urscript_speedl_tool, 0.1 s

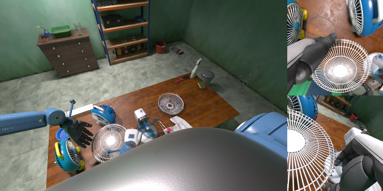R -88 863 281, 0 100 1, 4 -1 100, 34, tips 18 28 177, 20 106 178, 9 61 103, -14 57 92, -30 56 83. L -284 743 309, 88 47 -5, 47 -88 -3, 42, tips 79 -148 106, 38 -204 138, 6 -218 144, -25 -206 138, -56 -174 121. Camera 1096, 0 77 64, 100 0 0

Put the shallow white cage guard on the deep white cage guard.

speedl(in_tool([0.012, 0.022, -0.088, 0.00, 0.00, -0.04]), a=5) # right
rq_move(194) # right
set_thumb([0.000, 0.000, 0.000]) # right
set_index([0.000, 0.000, 0.000]) # right
set_middle([0.000, 0.000, 0.000]) # right
set_ring([0.000, 0.000, 0.000]) # right
set_little([0.000, 0.000, 0.000]) # right
speedl(in_tool([0.012, 0.073, -0.053, -0.04, 0.03, 0.00]), a=5) # left
rq_move(205) # left
set_thumb([0.000, 0.000, 0.000]) # left
set_index([0.000, 0.000, 0.000]) # left
set_middle([0.000, 0.000, 0.000]) # left
set_ring([0.000, 0.000, 0.000]) # left
set_little([0.000, 0.000, 0.000]) # left
